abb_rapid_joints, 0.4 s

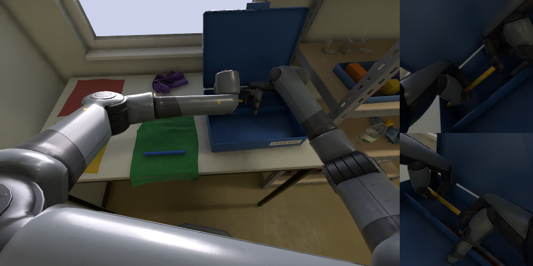R joints 45 25 -29 64 63 -63 -2, 691 -104 837, -23 28 -93, 87 50 -6, 52, tips 22 -26 116, 24 50 124, 6 36 73, -12 33 68. L joints 61 26 -75 80 28 -71 84, 667 3 852, 2 2 -100, -99 -15 -3, 9, tips 17 -35 123, 25 -60 124, 6 -59 124, -14 -42 57. Torso joints 656. Base. Head 10 56. Camera 120 12 1399, 55 10 -83, 17 -99 0
T_ROB_R: MoveAbsJ [45.1,24.5,-28.9,63.6,63.3,-62.7,-2.0], vmax, fine, tool0;
T_ROB_R: g_MoveTo 52.3;
T_ROB_R: Set_thumb [22.3,-25.8,116.3];
T_ROB_R: Set_index [23.8,50.2,123.6];
T_ROB_R: Set_middle [5.6,35.9,73.2];
T_ROB_R: Set_ring [-12.4,33.2,67.9];
T_ROB_L: MoveAbsJ [60.8,26.4,-74.6,79.7,27.7,-71.4,84.3], vmax, fine, tool0;
T_ROB_L: g_MoveTo 8.6;
T_ROB_L: Set_thumb [16.7,-34.7,123.5];
T_ROB_L: Set_index [24.7,-60.2,124.3];
T_ROB_L: Set_middle [5.6,-59.4,124.3];
T_ROB_L: Set_ring [-13.5,-42.5,57.0];
Set_torso [656.2];
Set_base [0.0,0.0,0.0];
Set_head [9.9,56.0];

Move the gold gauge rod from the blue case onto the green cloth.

T_ROB_R: MoveAbsJ [45.1,24.5,-28.9,63.8,63.3,-62.8,-1.8], vmax, fine, tool0;
T_ROB_R: g_MoveTo 52.5;
T_ROB_R: Set_thumb [22.4,-25.8,116.3];
T_ROB_R: Set_index [23.7,50.4,123.6];
T_ROB_R: Set_middle [5.6,35.9,73.1];
T_ROB_R: Set_ring [-12.2,32.6,68.1];
T_ROB_L: MoveAbsJ [62.8,30.4,-72.9,87.5,30.1,-78.4,83.3], vmax, fine, tool0;
T_ROB_L: g_MoveTo 0.0;
T_ROB_L: Set_thumb [17.6,-42.9,121.5];
T_ROB_L: Set_index [24.7,-57.0,123.4];
T_ROB_L: Set_middle [5.6,-56.3,123.3];
T_ROB_L: Set_ring [-13.3,-41.7,57.5];
Set_torso [655.4];
